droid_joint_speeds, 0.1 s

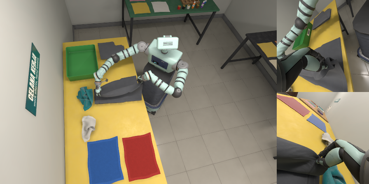R joints 65 51 -28 58 96 -68 3, 709 -323 94, 9 15 -98, 92 37 14, 1, tips 14 27 105, 18 41 105, 3 39 105. L joints 96 39 -63 112 115 -83 20, 395 -51 168, 9 15 -98, 10 98 16, 0, tips 13 -38 104, 18 -50 105, 5 -48 105. Torso joints 184. Base. Camera 1222 297 1532, -46 -20 -87, -53 84 9

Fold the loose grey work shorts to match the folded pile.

[0.00, 0.00, 0.00, 0.00, 0.00, 0.00, 0.00, 1.00, 0.000, 0.000, 0.000, 0.000, 0.000, 0.000, 0.000, 0.000, 0.000, 0.00, 0.00, 0.00, 0.00, 0.00, 0.00, 0.00, 1.00, 0.000, 0.000, 0.000, 0.000, 0.000, 0.000, 0.000, 0.000, 0.000, 0.000, -0.099, -0.145, 0.12]
